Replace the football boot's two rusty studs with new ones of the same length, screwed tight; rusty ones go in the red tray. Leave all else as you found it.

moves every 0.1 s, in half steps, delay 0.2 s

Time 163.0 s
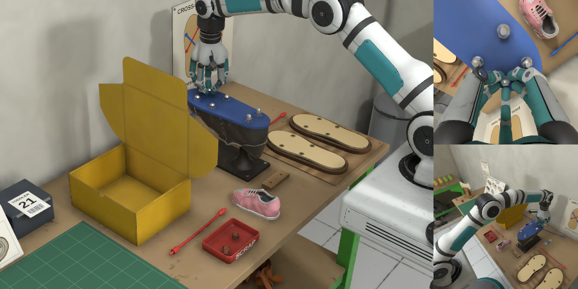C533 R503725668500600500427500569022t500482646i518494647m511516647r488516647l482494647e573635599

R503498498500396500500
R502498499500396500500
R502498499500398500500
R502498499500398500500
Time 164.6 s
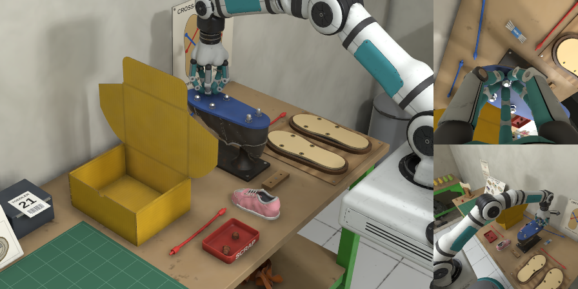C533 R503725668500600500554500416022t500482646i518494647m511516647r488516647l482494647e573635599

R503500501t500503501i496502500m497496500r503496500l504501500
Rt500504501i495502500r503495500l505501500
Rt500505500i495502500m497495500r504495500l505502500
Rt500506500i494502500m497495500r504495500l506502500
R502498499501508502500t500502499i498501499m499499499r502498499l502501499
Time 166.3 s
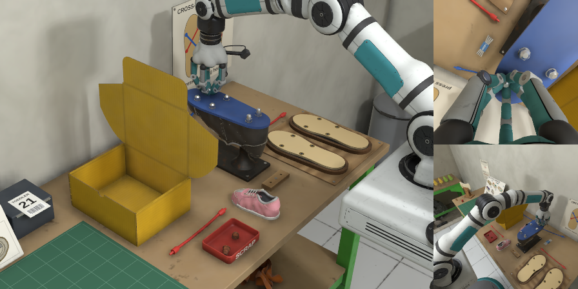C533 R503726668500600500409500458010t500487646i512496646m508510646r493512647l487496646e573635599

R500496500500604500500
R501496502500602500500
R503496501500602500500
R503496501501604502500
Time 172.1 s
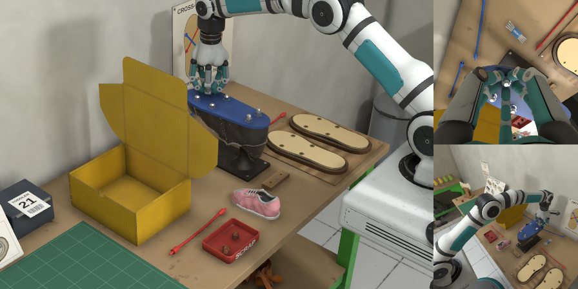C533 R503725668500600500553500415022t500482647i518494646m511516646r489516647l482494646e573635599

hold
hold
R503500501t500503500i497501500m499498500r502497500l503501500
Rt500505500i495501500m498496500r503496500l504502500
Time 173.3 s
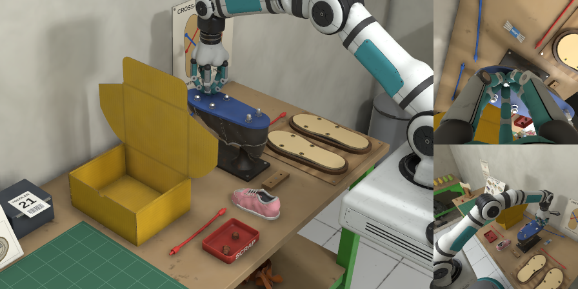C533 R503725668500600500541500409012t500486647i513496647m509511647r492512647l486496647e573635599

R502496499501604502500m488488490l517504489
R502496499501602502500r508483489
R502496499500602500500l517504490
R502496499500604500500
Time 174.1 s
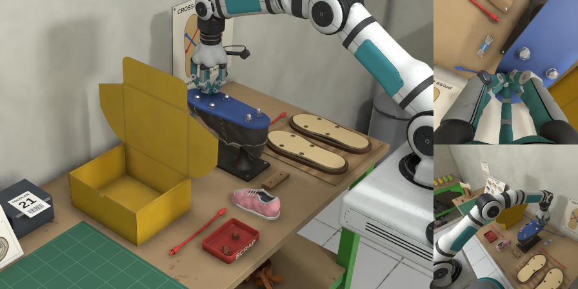C533 R503726668500600500409501459010t500487646i512495646m509510645r494512646l487496646e573635599

R503496501501602502500
R503496501498604501500
R503496501498604501500m488489491r507482489l518504489
R502496499501604502500
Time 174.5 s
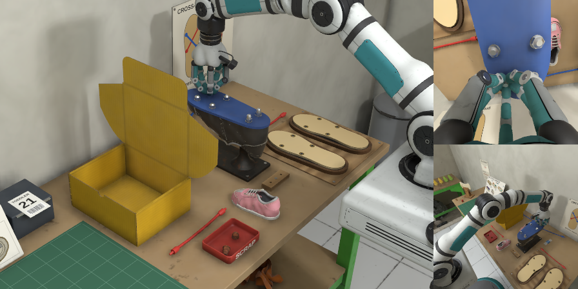C533 R503726668500600500406500535010t500487646i512495646m508510645r493511646l487496646e573635599

R502496499501604502500
R503496501500602500500
R503496501500602500500
R503496501500604500500
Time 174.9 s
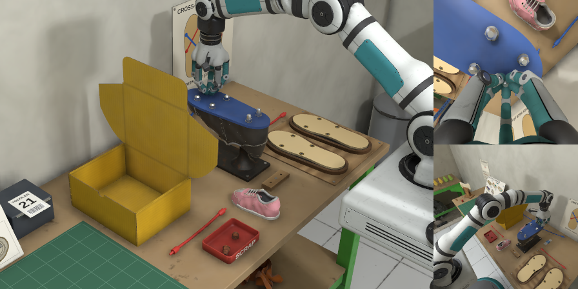C533 R503726668500600500460500592010t500487646i512496646m508510646r493511647l487496646e573635599

R503496501500604500500
R503496501501604502500
R503496501501604502500
R503496501500604500500
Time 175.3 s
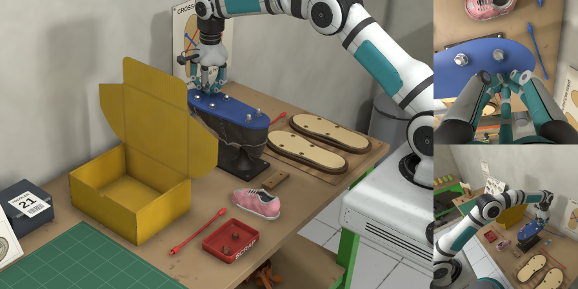C533 R503726668501600500536500593010t500487647i512496646m508510646r493511647l487496646e573636599

R502496499500602500500i485507490r506481489
R502496499501602502500
R502496499501602502500
R503496501500572500500
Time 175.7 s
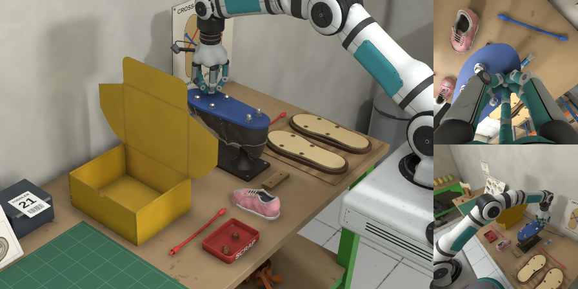C533 R503726668500600500592500540010t500487646i512496646m508510646r493511647l487496646e573636599

R502496499500530500500
hold
hold
hold
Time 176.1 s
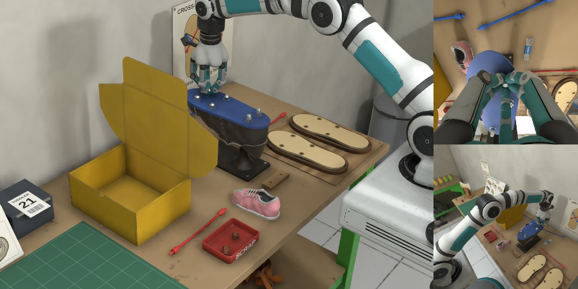C533 R503726668500600500599500489010t500487647i512496646m508510646r492511647l487495646e573635599

hold
hold
R502494499
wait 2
R501492497t500509495i490504494m493493494r505488493l513504493
R501490497t500502499i498501499m498498499r501497499l503501499
R502488499t500499500i501500500m500501500r499500500l499500500
hold
Rt500499499m500500499r500500499l500499499
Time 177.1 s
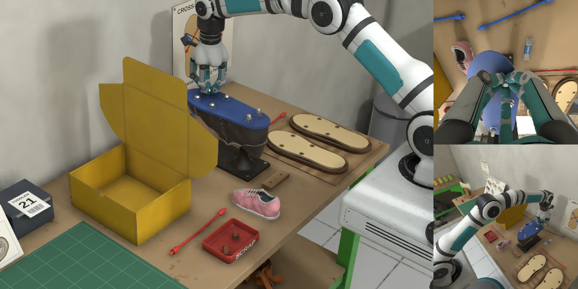C533 R503725668500600500599500489012t500486647i513496646m508511647r492512648l486496647e573635599

R503502498500494500500t500498500i501499500m501501500l499499500
R502502499500456500500t500496500i504498500m503503500r498503500l496498500
R502500499500418500500r497503500l497499500
R503500498500400500500m501502500r498503500
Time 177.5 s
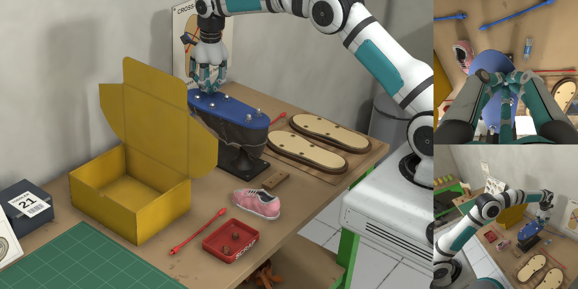C533 R503724668500600500600500495014t500485646i513496646m509512646r491512647l485495646e573635599

R504498500500396500500t500498500m501501500l499500500
R503498501500396500500i501500501m501501501
R503498501500398500500i501500501
R502498499500398500500l499500500
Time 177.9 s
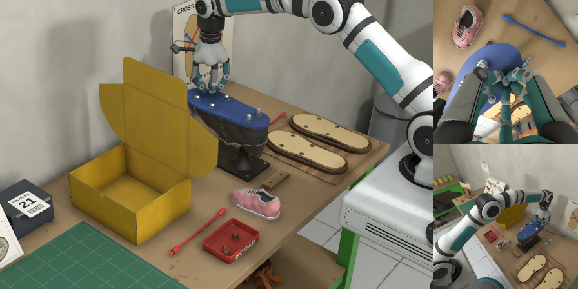C533 R503724668500600500576500565021t500482646i517494646m510514646r489516647l483494646e573635599

R503498498500396500500
R503498498500396500500
R503498501500398500500
R503498501500398500500
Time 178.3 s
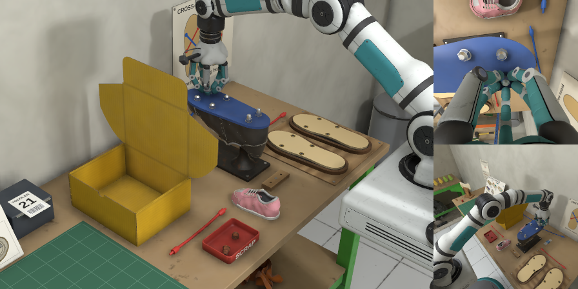C533 R503725668500600500507500600022t500481646i518494647m511515647r489516647l482494646e573635599

R502498499500396500500
R502498499500396500500
R503498498500398500500
R504498500500398500500
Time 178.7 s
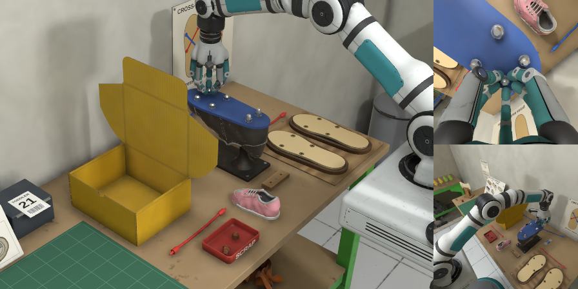C533 R503725668500600500434500575022t500481646i518494647m511515647r489516647l482494646e573635599

R503496501500396500500
R502498499500396500500
R502498499500398500500
R502498499502398499500
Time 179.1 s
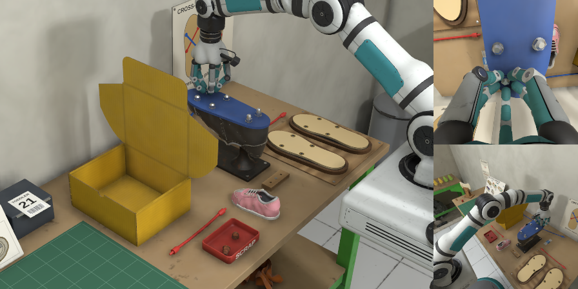C533 R503724668500600500400500506022t500481646i518494647m511515647r489516647l482494646e573635599

R502498499502396499500
R503498498500396500500
R504498500500396500500
R503500501500398500500
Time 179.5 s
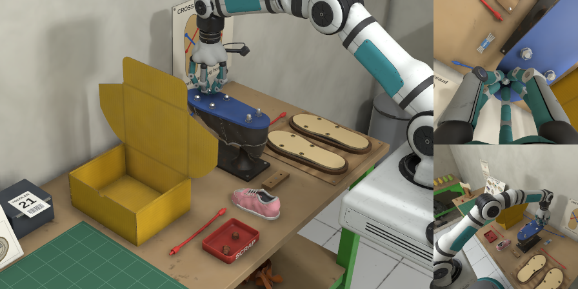C533 R503725668500600500425501434022t500481646i518494647m511515647r489516647l482494646e573635599

R502500499500398500500
R502500499500396500500
R502498499500396500500
R504500500500398500500
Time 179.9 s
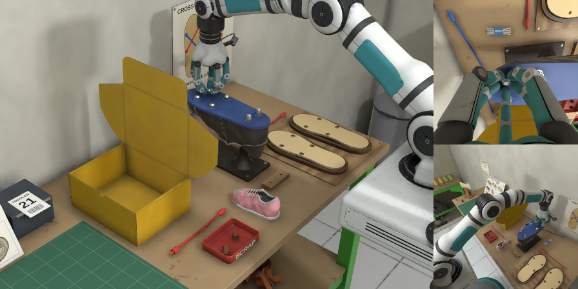C533 R503725668500600500494500400022t500481646i518494647m511515647r489516647l482494646e573635599

R504500500500428500500
R503498501500470500500
R502498499
hold
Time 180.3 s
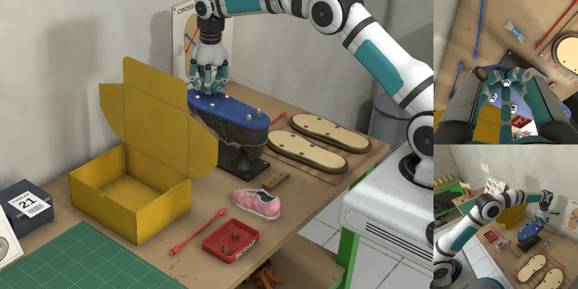C533 R503725668500600500553500415022t500481646i518494647m511515647r489516647l482494646e573635599

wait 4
R504500500
hold
R503498501
hold
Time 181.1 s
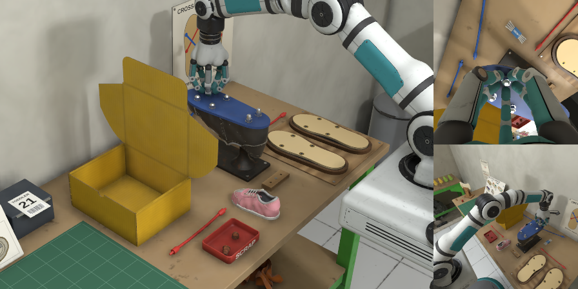C533 R503725668500600500554500416022t500481646i518494647m511515647r489516647l482494646e573635599

Rt500502500i497501500m498498500r501497500l502501500
Rt500505500i495502500m497496500r503495500l504501500
Ri494502500m496496500
Rt500505500i494502499m496495499r504495499l504501500
R502500499i499500499m498497499l504502500
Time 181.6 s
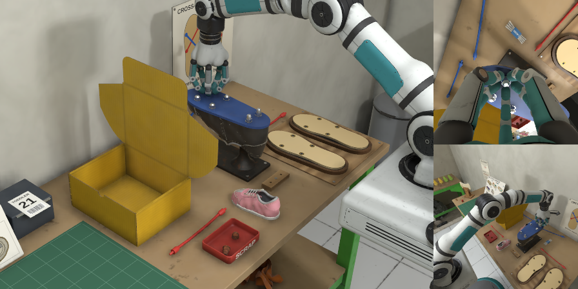C533 R503725668500600500554500416018t500483646i516495647m510514647r490514647l483495646e573635599

R502500499t500499500m500499499r501499499l502501500
R502500499498514501500t500504497i491503496m495493496r505493496l506502497
R502500499499552503500t500510494i484505491m491488491r508488491l512504492
R503498501501588502500r508488492
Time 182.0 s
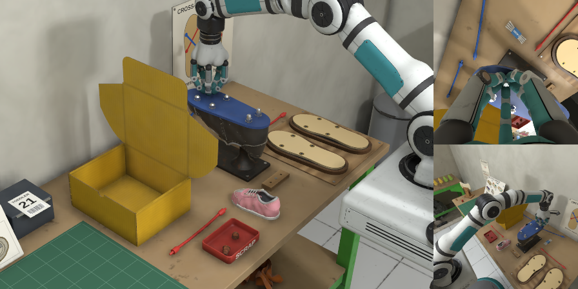C533 R503725668500600500554500416013t500485647i514495647m509512647r492512648l486495647e573635599

R502498499500602500500t500510495i484506491m490488491r509487491l513503492
R502498499500602500500t500512494i482506489m489486490r510485489l516503490
R502498499500602500500t500513493i481507488m488485489r510484488l517504489
R502498499500604500500
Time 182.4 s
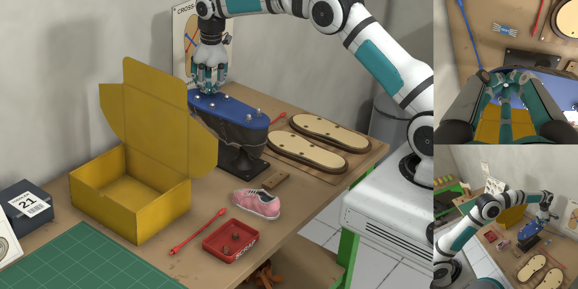C533 R503726668500600500500500400011t500486646i512496647m508510646r493511647l487496646e573635599

R502498499500604500500m488486489l517503489
R502498499500604500500
R502498499500604500500
R502498499500602500500
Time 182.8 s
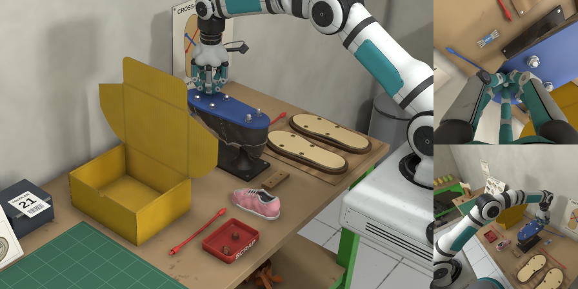C533 R503726668500600500429500429010t500487646i512496647m508510646r493511646l487496646e573635599

R502498499501602502500
R503498501501604502500
R503498501500604500500
R503498501500604500500
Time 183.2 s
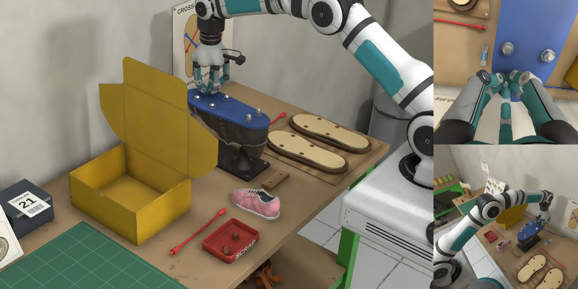C533 R503726668500600500400500500010t500487646i512496647m508510646r493511646l487496646e573635599

R503498501500604500500
R503498501501604502500
R503498501501602502500
R503498501500602500500
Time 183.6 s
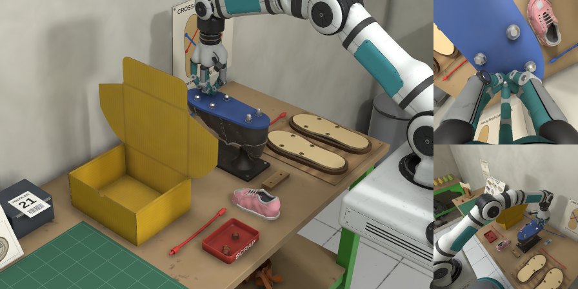C533 R503726668501600500430501572010t500487646i512496647m508510646r493511646l487496646e573636599

R502498499500604500500t500513492i483508489r509484489l518502489
R502498499500604500500
R502498499500604500500
R502498499500604500500i484511489m486489490r507482489l519502489
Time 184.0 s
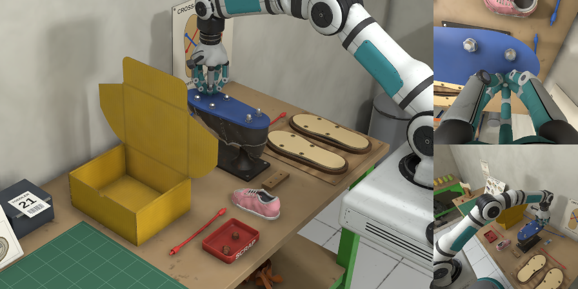C533 R503726668500600500502500600010t500487646i511495647m508509646r493511646l486496646e573636599

R503498501501604502500r505480489l517503489
R503498501501604502500i486513489m484490489r503479489
R503498501500604500500i487514489m482492489l518500489
R503498501500604500500i487516490r500476489l518497490
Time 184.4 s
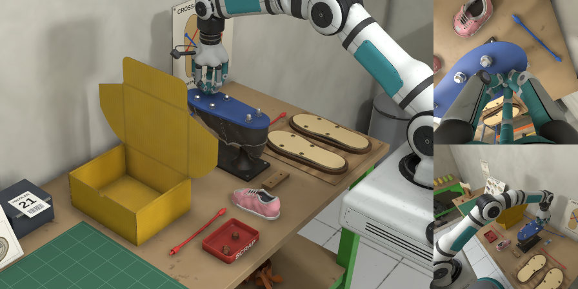C533 R503726668500600500572500569010t500487646i509493646m510507646r497514646l487497646e573636599

R504498500500600500500t501512493m479496490r499476488l520493489
R502498496500566500500t501512493r498477489l521491489
Rt501512493i488515490m484494491l522488489
hold
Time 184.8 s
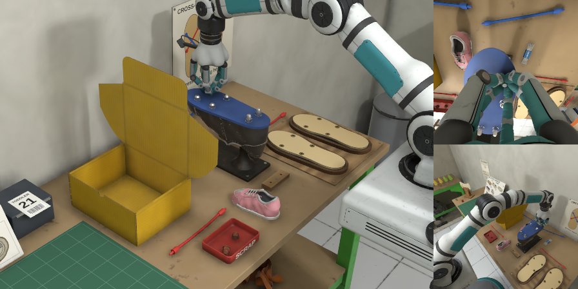C533 R503726669500600500600500499008t500487646i510495646m508507645r498512646l485502645e573636599

hold
R500496496t500507496i493508495m492496496r499487495l512498495
R500494496t500501500i499501500m499500500r500499500l501500500
Rt500499500i500499500m500501500r500501500l499500500
R501494497i500500499r499500500l499498500
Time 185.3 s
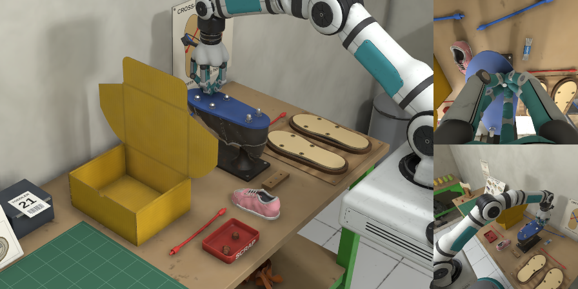C533 R503726669500600500599500489009t500486646i510495647m509507646r498512646l485503645e573636599

Rt500499499i500500499m499501499r498500499l499498500
R501496497i500500499m499501499r498500499l499498500
R501488497t500496500i504499499m501504499r497503499l496498500
R503478498t500492500i511498499m504510499r491506499l493494500
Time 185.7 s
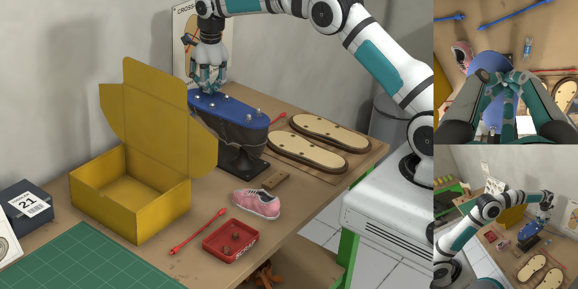C533 R503725668500600500599500489013t500485646i512494647m511509646r497515646l483502646e573635599

R505460497t500489501i514497500m506513501r488508501l490492501
R509444492t500488500i514497500m507512501r489508501l489491501
R519430485t500489500i511497501m506510501r491508501l489493501
R527424475t500494500m504506501l493496501
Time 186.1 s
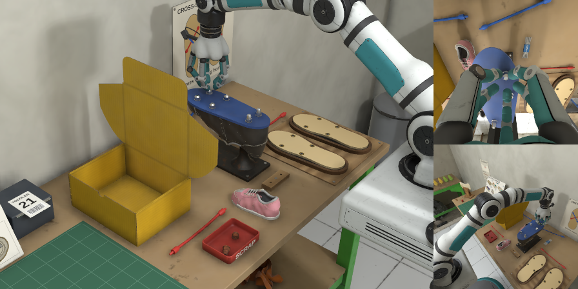C533 R503719668500600500599500489032t500475647i522492646m514519646r488521646l476495646e574634598

R530428472l497498500
R526440474i502500500l500499500
R523452480r499500500
R519462485m500501500
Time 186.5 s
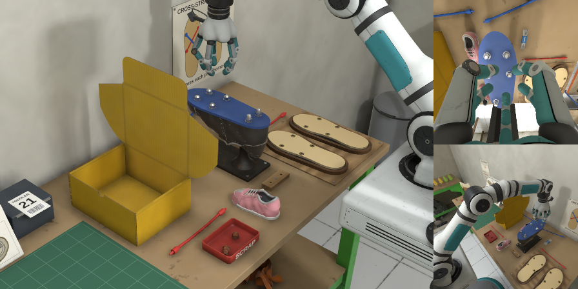C533 R508704663500600500599500489049t500467647i530489647m519526647r481527646l468490647e579623593

R515474489
R509482492
hold
R503496498
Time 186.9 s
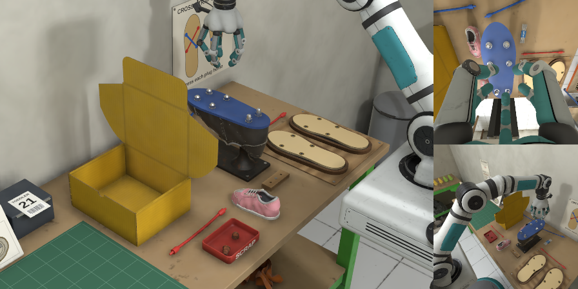C533 R512696660500600500599500489050t500467647i531490646m519527647r481527646l468490647e583617589

hold
hold
hold
hold
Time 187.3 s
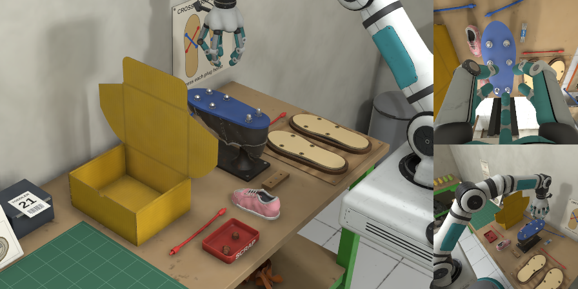C533 R512696659500600500599500489050t500467647i531490646m519527647r481527646l468490647e583617588

hold
hold
hold
hold
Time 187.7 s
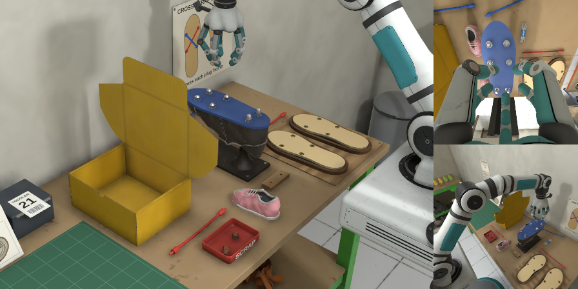C533 R512696659500600500599500489050t500467647i531490646m519527647r481527646l468490647e583617588

done
